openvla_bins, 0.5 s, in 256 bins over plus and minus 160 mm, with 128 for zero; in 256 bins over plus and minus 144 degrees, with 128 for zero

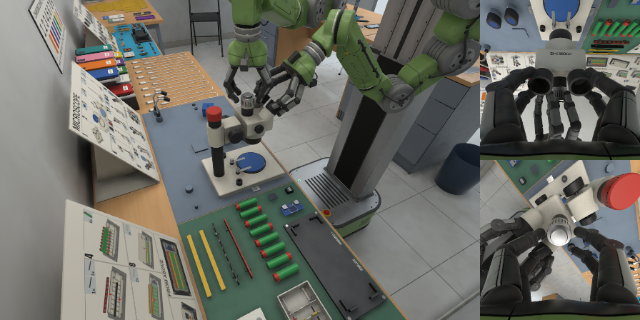R 21 -176 674, 3 68 73, -99 -5 9, 44, tips 18 -30 147, 18 29 147, -18 27 146, -18 -27 146. L 81 -167 697, -69 69 22, 42 63 -65, 75, tips 19 46 146, 18 -45 146, -18 -44 146, -18 45 146. Base. Camera 614, 0 -72 -70

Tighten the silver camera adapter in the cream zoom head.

116 132 123 128 91 92 86 129 129 128 128 128 128 128 128 128 128 127 128 128 128 128 128 128 128 121 128 128 128 128 128 128 128 128 128 128 128 128 128 128 128
